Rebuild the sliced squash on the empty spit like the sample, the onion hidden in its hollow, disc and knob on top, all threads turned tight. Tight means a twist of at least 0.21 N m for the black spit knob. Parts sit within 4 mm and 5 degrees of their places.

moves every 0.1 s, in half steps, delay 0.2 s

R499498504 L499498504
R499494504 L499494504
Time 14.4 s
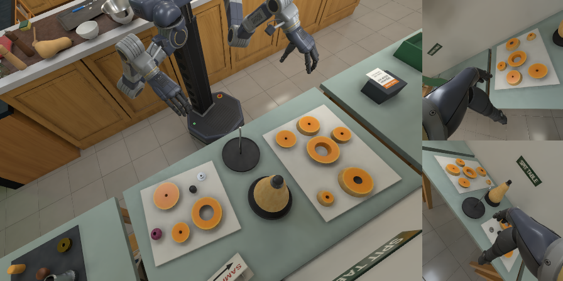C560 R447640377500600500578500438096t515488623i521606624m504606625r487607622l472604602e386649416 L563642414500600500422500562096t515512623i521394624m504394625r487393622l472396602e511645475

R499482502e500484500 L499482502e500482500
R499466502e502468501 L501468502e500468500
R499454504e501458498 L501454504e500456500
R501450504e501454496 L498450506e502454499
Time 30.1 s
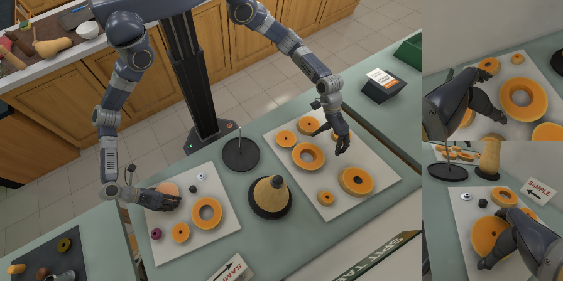C560 R421706306520594529592493461096t515481620i521613620m504608625r488608621l472601604e370646371 L591692350477594475440506579096t515512623i521394624m504394625r487393622l472396602e566650459

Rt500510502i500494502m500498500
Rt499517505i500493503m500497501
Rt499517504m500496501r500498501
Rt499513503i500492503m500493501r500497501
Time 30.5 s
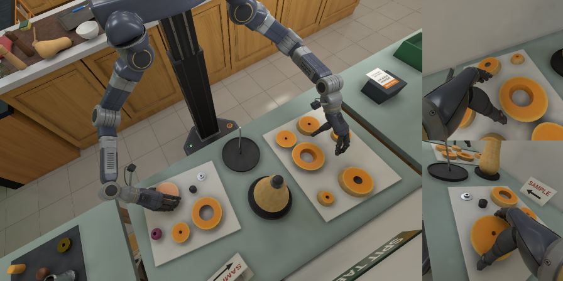C560 R421706306519594529592493461096t516482621i521611621m504607625r488606621l472603603e370646371 L591692350477594475440506579096t515512623i521394624m504394625r487393622l472396602e566650459

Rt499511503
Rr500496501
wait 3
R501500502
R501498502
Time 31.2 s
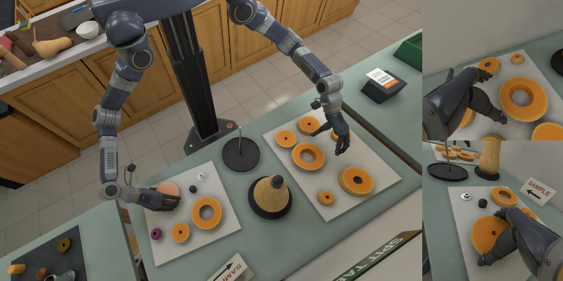C560 R421706306520594529592493460096t516486622i521610622m504606625r488606621l472602603e370646372 L591692350477594475440506579096t515512623i521394624m504394625r487393622l472396602e566650459

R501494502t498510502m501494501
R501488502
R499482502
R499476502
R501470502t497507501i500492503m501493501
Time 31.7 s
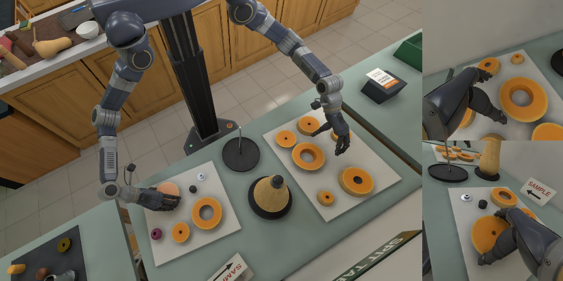C560 R421705306519594530592493461096t516487622i521610622m504607625r488605621l472602603e370646372 L591692350477594475440506579096t515512623i521394624m504394625r487393622l472396602e566650459

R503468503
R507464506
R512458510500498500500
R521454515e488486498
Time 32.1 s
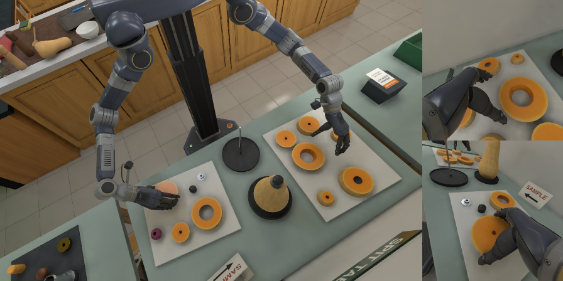C560 R421699306519594529592493461096t515487622i521611622m504607625r488605621l472602603e368644372 L591692350477594475440506579096t515512623i521394624m504394625r487393622l472396602e566650459

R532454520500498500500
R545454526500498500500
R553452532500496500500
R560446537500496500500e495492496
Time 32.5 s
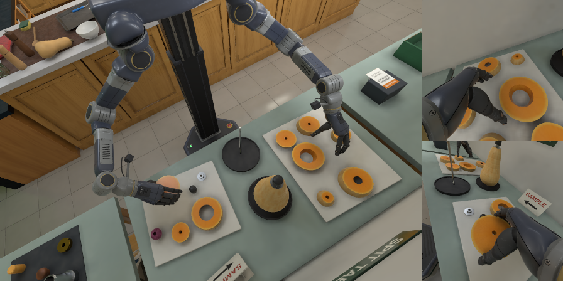C560 R427689309519594530592494462096t515488622i521611622m504607625r488605621l472602603e366642373 L591692350477594475440506579096t515512623i521394624m504394625r487393622l472396602e566650459

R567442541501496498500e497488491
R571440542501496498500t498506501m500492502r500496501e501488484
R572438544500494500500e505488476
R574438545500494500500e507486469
